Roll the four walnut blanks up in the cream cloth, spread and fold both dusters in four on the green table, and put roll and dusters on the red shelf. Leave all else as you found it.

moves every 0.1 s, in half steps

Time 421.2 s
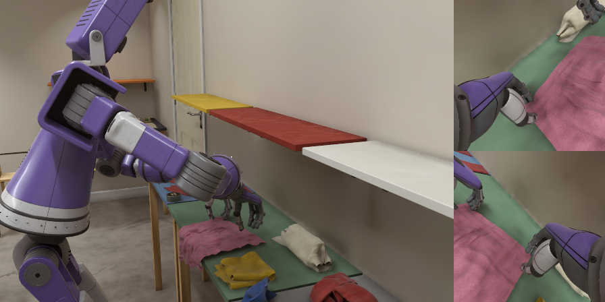C512 R512634580500600501577499564024t515527624i521566625m504566626r487567622e483568491 L488647633502600500402502478026t515474624i521433625m504433625r487432621e391596647

R532528526500494498500
R527532521
R521534518502496500500
R517532517
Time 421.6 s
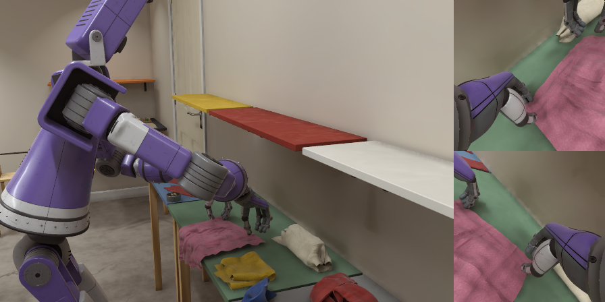C512 R518641585501600502575498567024t515527624i521566625m504566626r487567622e483570498 L488647634502600500402502478026t515474624i521433625m504433625r487432621e391596647

R514530513500498498500
R510526510 Lt502500501
R507522505
R504518503
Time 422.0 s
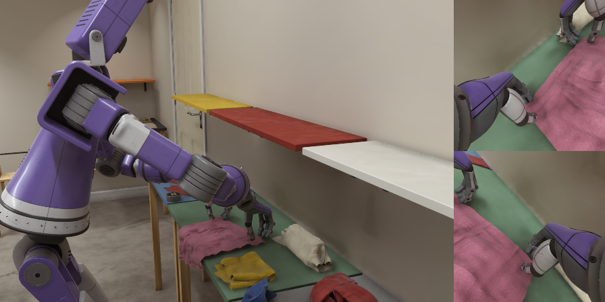C512 R520646587501600502574498567024t515527624i521566625m504566626r487567622e482572502 L488647634502600500402502478026t515474624i521433625m504433625r487432621e391596647

R500514500
R500510500
hold
hold
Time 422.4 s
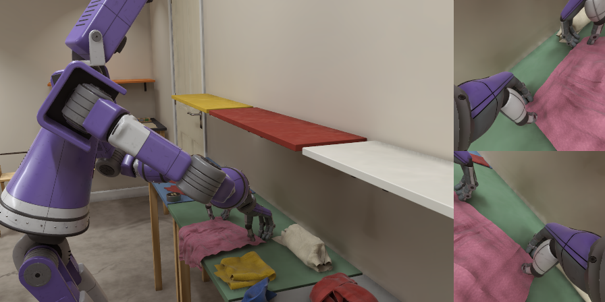C512 R521648588502600502574497567024t515527624i521566625m504566626r487567622e482573503 L488647634502600500402502478026t515473625i521433625m504433625r487432621e391596647

R499506504 L501508506500502500500
R499504508500502500500 L502508513500504500500t501500500
R495504513500504500500 L505508519500504500500
R495504517500506500500e501504516 L505508525500506500500
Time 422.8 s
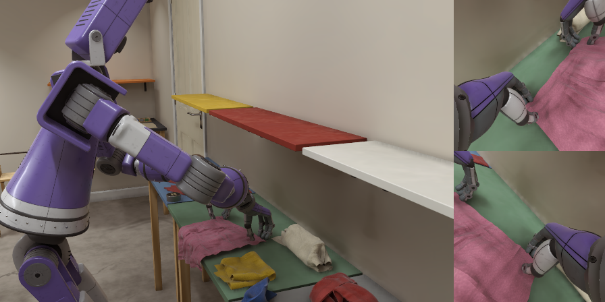C512 R520648589501600502575498566024t514527624i521566625m504566626r487567622e482574504 L489647635502600500402502480026t518474625i521433625m504433625r487432621e391595648

R496504520500506500500 L505508529500506498500t498499499
R496504522500506500500t502500501 L506508532502506498500t497500499
R494504521500506500500 L507508530502506500500t496501500
R494504521500506500500t503500501 L507506530500506500500t496501500
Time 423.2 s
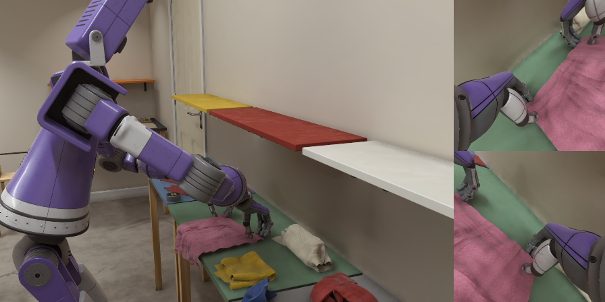C512 R519648593502600502578498563024t514527625i521566625m504566626r487567622e482574508 L490648641502600500401502484025t517473624i521433625m504433625r487432621e392592651

R494506519500506500500 L505506529500506500500t497501500r500501500
R494506519500506498500t503500500 L505506529500506498500t498497500i500502500m500501500r500505500
R496506520502506498500 L507506530500506498500t499493499i500505499m500502499
R496506520502506500500t503500500 L507506530502506500500r500504500
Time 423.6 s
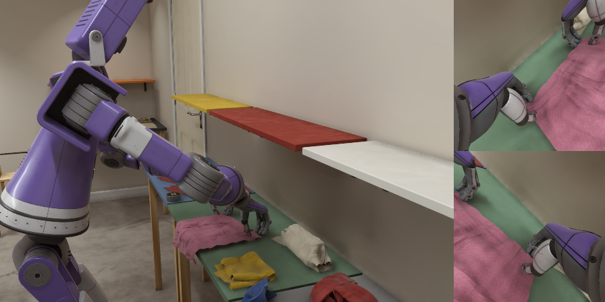C512 R518648598502600502580497560024t514527625i521566625m504566626r487567622e481576512 L492648647503600500401503489018t517468623i521436625m504434625r487437621e393590654

R498506520500506500500t503500500 L509506528502506500500m500502499r500503500
R498506520500506500500 L511506527500508500500t499500500m500501500
R503506515500508500500 L512504525500508500500t499503501i500499501m500501501
R505506515500508500500 L516504525500506500500t499504501m500500501r500501500
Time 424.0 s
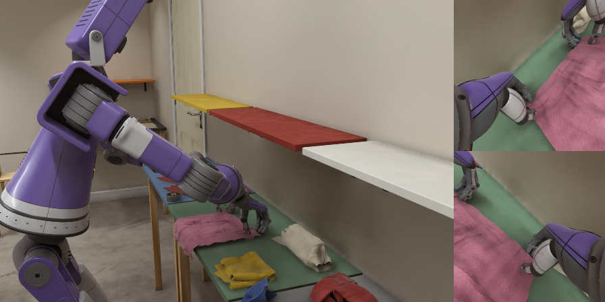C512 R518648601502600502583497556024t515527624i521566625m504566626r487567622e480577516 L494648651503600500400503493015t517467623i521437624m504435624r487439621e395587657

R508506514500506498500 L518506522500506498500
R508506514500506498500 L519506520500506500500m500501500r500502500
R510506514500506500500 L519506520500506500500
R512506512500506500500 L521506520500506500500t498501501
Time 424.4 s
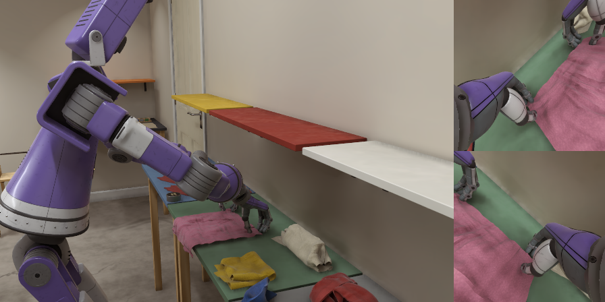C512 R520648604502600502585497553024t516527625i521566625m504566626r487567622e479577520 L498648655503600500400503497018t517470623i521437625m504436625r487441621e399586657

R514506513500506500500 L523506519500506500500t498501501
R514506511500506500500 L523506519502506500500
R516506511500506500500 L523508517502506500500
R519506510500506498500t500501500 L523508517500506498500
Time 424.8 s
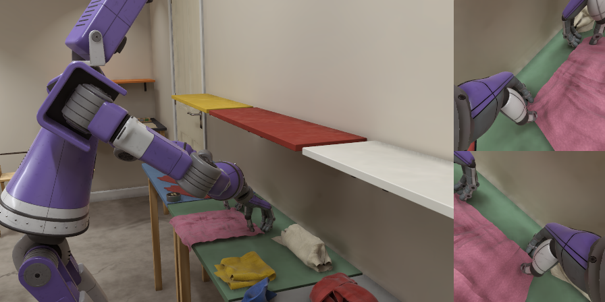C512 R523648606502600502587498549025t517526625i521566625m504566626r487567622e479577524 L503647659503600500400503502020t516471624i521436625m504437625r487441621e405584657

R521506510500504498500 L524508515
R521506510t500502500 L524508515500502500500
R523506508500502498500t500502499 L524508513500502500500
R523506508500504500500t499502499 L526508513
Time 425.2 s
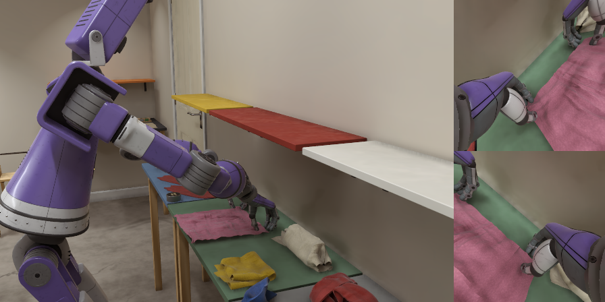C512 R527648608502600502588497547024t516527624i521566625m504566626r487567622e478576529 L508647662503600499400503503020t516471624i521436625m504437625r487441621e410583656

R523506506 L526508513502502500500
R523506508t499502500 L524508511
R519504506 L519508510500502500500
R513504505 L515508507
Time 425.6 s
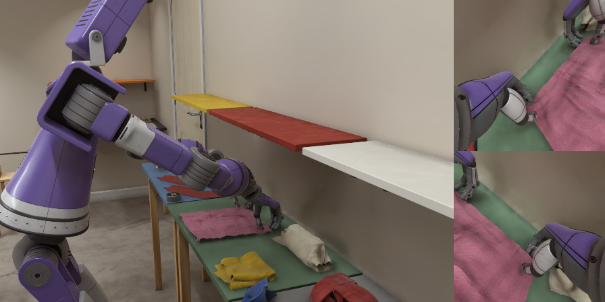C512 R530648610502600502588498547023t515528624i521566625m504566626r487567622e478575533 L512647664503600499400503504020t516471624i521436625m504437625r487441621e416582654

R510506502500502498500
hold
Rt499501500
Rt499500501
R502504500t499497501i500503501m500503500r500503500
R502498498t499490500i500509500m500509499r500509500e507492497 L500500502t499503500i500496500m500496500r500495501
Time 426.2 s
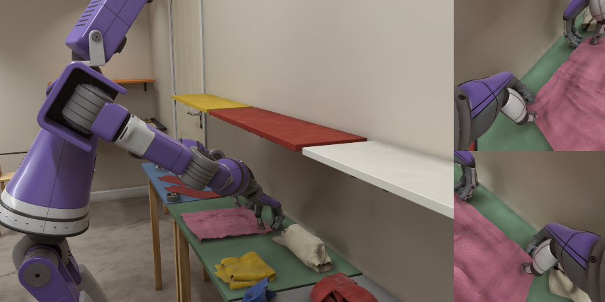C512 R531648610502600502589497546024t515528625i521567625m504567626r487567622e478575534 L513647664503600499400503504020t516471624i521436625m504437625r487441621e418581654

R500488498t500483500i500513500m500513500r500510500 L500490502t499510500i500489500m500489500r500490501
R494476497t500483499i500510500r500510500 L494478499500498498500t499514500i500486500m500485500r500481500
R485468495t501493500 L485468493500496500500i500489500
R471470492500502502500t501500500 L470470486500490502500i500494500r500490499e461494525
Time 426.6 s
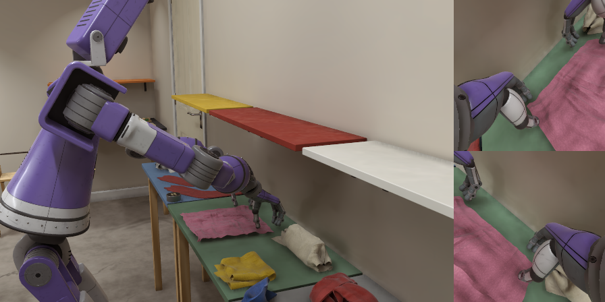C512 R530643610503600502589497546053t515511624i521579626m504579626r487579622e480573530 L512643663503600500400503503045t514483624i521423625m504423625r487424622e414581656

R459476488497504504500t500503500 L459478482500486502500r500496500
R450482484497506504500 L451484479500484502500r500498500
R448486484499506504500 L451486479499482504500
R448490484499504504500 L451488479499482504500
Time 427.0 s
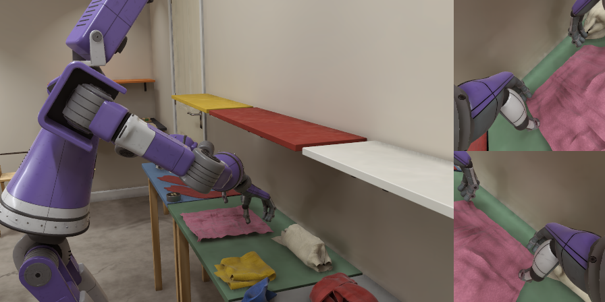C512 R522639607501600501590499543050t515514624i521579626m504580626r487580622e481574523 L504639660502600500400502493049t514485624i521421625m504421625r487420622e404581660

R450496484497504504500 L455492479499484504500
R454502487498504502500e497506485 L457500480500486502500
R454506487500506502500e496508487 L457506480500488502500
R458510488500506502500 L459510482500488502500
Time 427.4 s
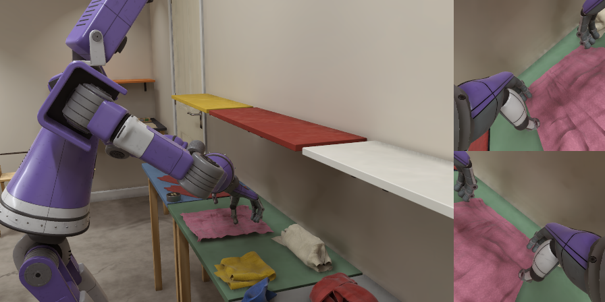C512 R510638604500600500592500539050t515514624i521579626m504580626r487580622e480576519 L493638655500600500402500480050t514485624i521421625m504421625r487420622e395583661

R459514488 L461514482500490502500
R467510492498502502500 L468512486500492502500
R475508493500504502500 L477508492500494502500
R486504497 L487504495500496502500
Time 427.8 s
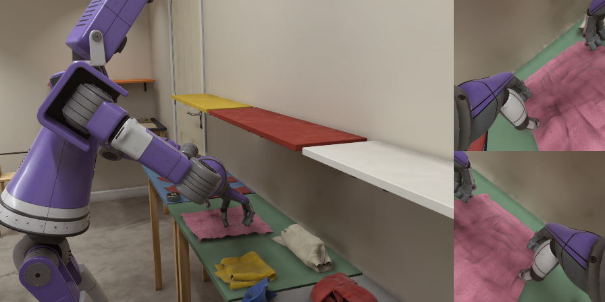C512 R503640602498600500593501537050t515514624i521579626m504580626r487580622e478579517 L486640652499600500403499474050t514485624i521421625m504421625r487420622e389584660

hold
hold
hold
R500506500 L502508500
R498512500500498502500 L502514500
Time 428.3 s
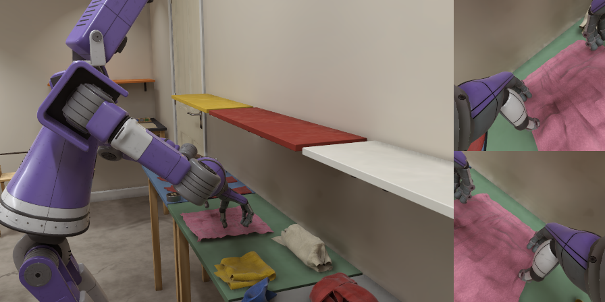C512 R502641601498600500593501536050t515514624i521579626m504580626r487580622e478579517 L485641652498600500404498473050t514485624i521421625m504421625r487420622e389584660

R498520498 L502520500
R498524498500498500500 L502522500
R496522499500498500500 L502522500
R498518500 L502518500
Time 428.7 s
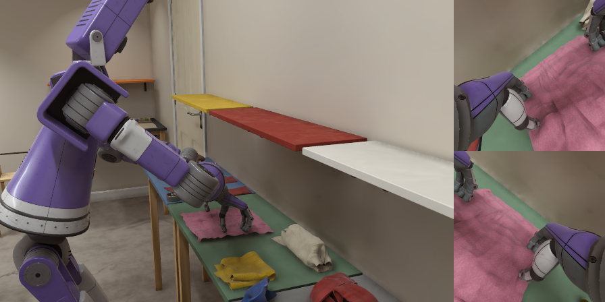C512 R502645601498600500593502538050t515514624i521579626m504580626r487580622e477581517 L486645652498600500404498474050t514485624i521421625m504421625r487420622e390586659

R500516500 L500516500500500502500
R500514500 L500514500
R500510500 L500510500
hold
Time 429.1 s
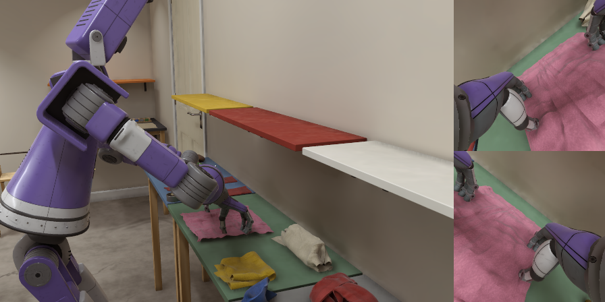C512 R502647601498600500592502538050t515514624i521579626m504579625r487580622e476582518 L486647652498600499404498474049t514485624i521422625m504421625r487420622e390586658

R498506500 L498508500m500499501
hold
hold
Rt500503500i500497500m500497500r500497500 Lt501497500i500502500m500502500r500503500
Rt500508500i500491500m500492500r500491500 Lt501491500i500508500m500508500r500509500
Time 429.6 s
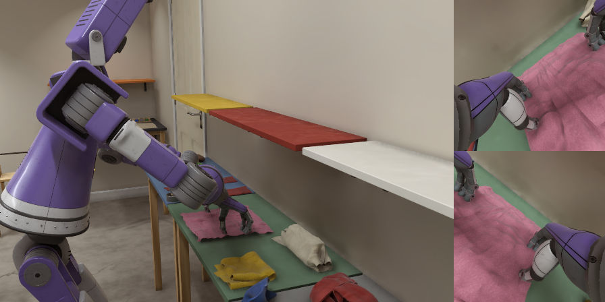C512 R502648601498600500593501538048t515515624i521579626m504578625r487579622e476582518 L486648652499600500404498474047t515484624i521422625m504422625r487422622e390587658

Rt500512500i500488500m500488500r500488500 L498508500500500502500t500488500i500512500m500511500r500512500
R498506498t500501500i500498500m500499500r500495499 Lt500498500i500501500m500500501r500505500
Rt501506499i500496499m500499500r500496499 Lt500493499i500503500m500501500r500504500
R498506498498500500500t501511497i500493498m500497499r500496500 L496508499500500502500t501488497i500507499m500503499r500504500
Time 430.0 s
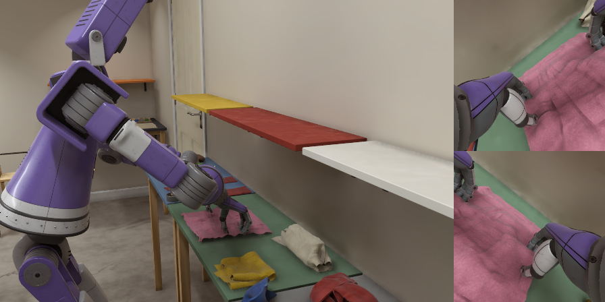C512 R502648601498600500592501538033t515523624i521571625m504572625r487569621e476582518 L486648652499600500404499474031t515475624i521429625m504429625r487431622e390587658

Rt501515497i500490498 L498508500500500500500t501485497i500509499
hold
R498504500t500506499m500497500r500498500 Lt500494499i500505499m500503500r500503500
R498504500500500500500t500504500i500497500m500497500r500497500 Lt500496499i500504499m500504500r500503500
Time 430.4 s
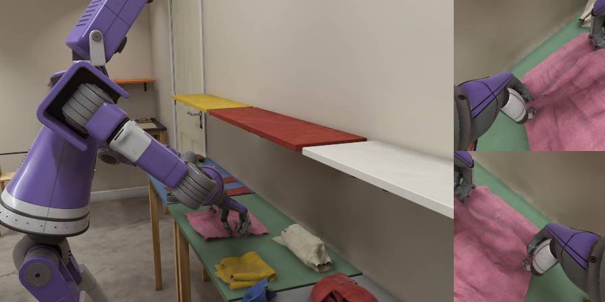C512 R502648601499600500593501538014t516536622i521563624m504567624r487565622e475582518 L486648652500600500404499474011t516462621i521437624m504434624r487435622e390587658

Ri500497500 Lr500503500
Rt500504499i500496500m501497500r500497500 Lt500499500i500502500r500503500
Rt500502500m500497501r500497500 Lt500503501i500500501
Rt500499501i500500501m500498501r500497500 Lt500505502i500499501m500500501r500502500
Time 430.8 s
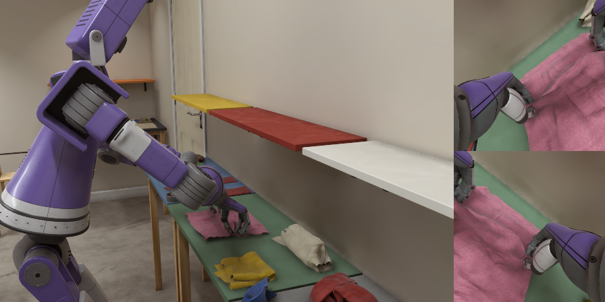C512 R502648601499600500593501538008t516538622i521559624m504563624r487561622e475582518 L486648652499600500404499474009t516462622i521439624m504436624r487439622e390587658

Rt499497502r500497500 Lt499505502
Rt499496502 Lt499505502i500498501r500501500
Rm500499501r500498500 Lr500501500
Rr500498500 Lr500501500
Rt500497501r500498500 Lm500500501r500501500
Lt500502501r500501500
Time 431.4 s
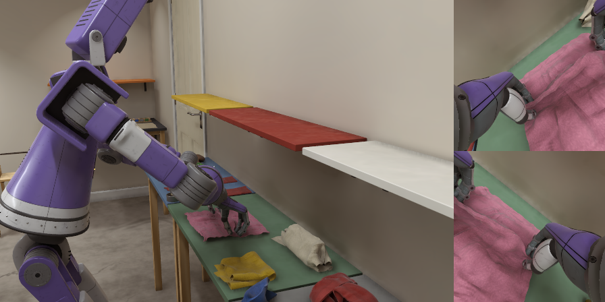C512 R502648601499600500592501538011t515535624i521560625m504562625r487557622e475582518 L486648652499600500404499474014t515467624i521438624m504437625r487441622e390587658

Rt500499500m500499500r500499500 Lt500501500
Rt500504499i500497500m500498500 Lt500496499i500502500m500502500r500501500
Rt501508498i500495499m500497500 Lt501491497i500504499m500503499
Li500504499
Rt500506498i500496499m500498500r500498500 Li500503499r500501500
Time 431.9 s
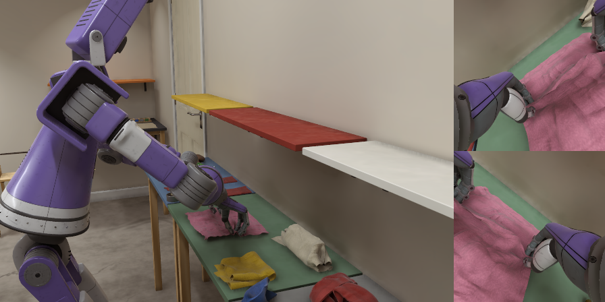C512 R502648601499600500592501538002t516540622i521557624m504559624r487557622e475582518 L486648652499600500404499474006t516461622i521441624m504439624r487441622e390587658

Rt500504499m500498500 Lm500501500
Lt500498500
Rt500504499i500497499r500499500
Ri500496499m500498500r500499500 Li500502500
Rt500505499 Lt500498500i500503500m500501500r500501500
Rr500499500
Ri499496499r500499500 Lm500502500
Rt500506498i499495499m500498500 Lt500497499i500504499r500501500
Rr500499500
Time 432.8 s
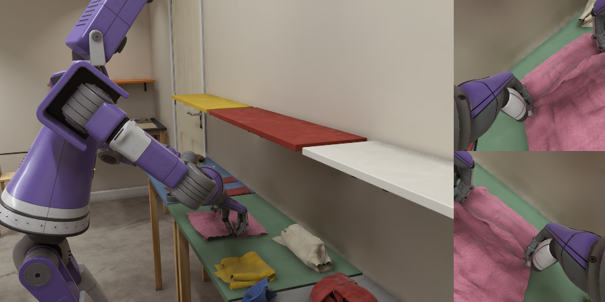C512 R502648601499600500592501538000t516541623i521556625m504556625r487553622e475582518 L486648652499600500404499474002t516458622i521442624m504442624r487444622e390587658

Rm500498500r500499500 Lm500501500r500501500
Rt500507498i500494498m500498499r500498500
Lr500501500
Rm500498499
R500504498 L498506500500500500500
R500500498t500506498 L498502500
R500496498 L498498502
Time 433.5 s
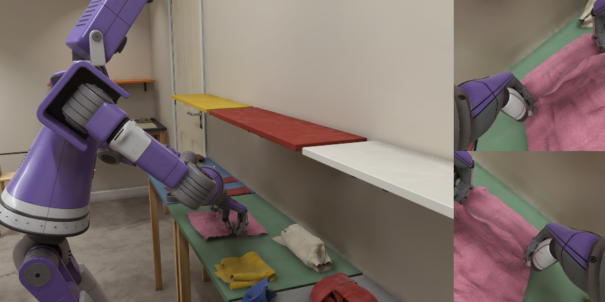C512 R502648601499600500592501538000t516541623i521556625m504556624r487551622e475582518 L486648652500600500404500474001t516458622i521442624m504442624r487445622e389587658

R500492500500500500500 L498494502
R502488500e509490498 L498490500
R500486500 L500488500
R500484500500500498500 L500484500
